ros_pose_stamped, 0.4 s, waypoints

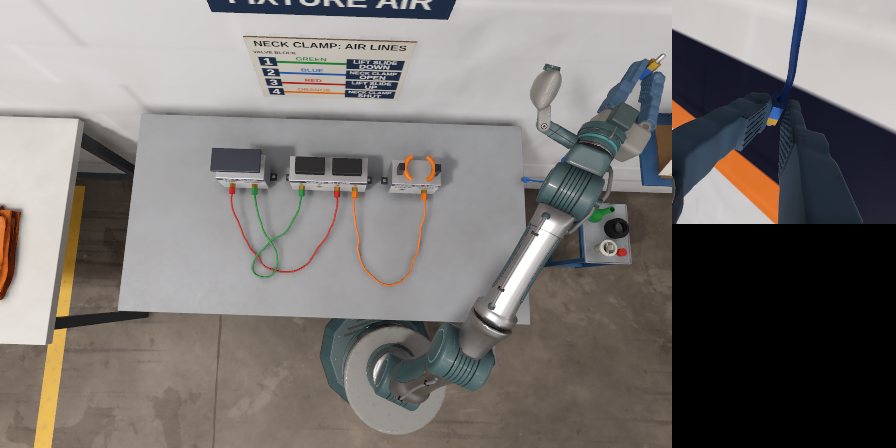R 512 -511 676, 61 -79 2, 79 61 0, 14. Base. Camera 332 99 1310, 16 -6 -99, -33 -95 0
pose: {position: {x: 0.5120, y: -0.5109, z: 0.6763}, orientation: {x: 0.310, y: 0.628, z: -0.317, w: 0.640}}
gripper: {position: 0.0142}
base: {forward: 0.0000, left: 0.0000, turn_left: 0.000}

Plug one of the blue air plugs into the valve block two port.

pose: {position: {x: 0.5093, y: -0.5088, z: 0.6895}, orientation: {x: 0.306, y: 0.613, z: -0.326, w: 0.651}}
gripper: {position: 0.0001}
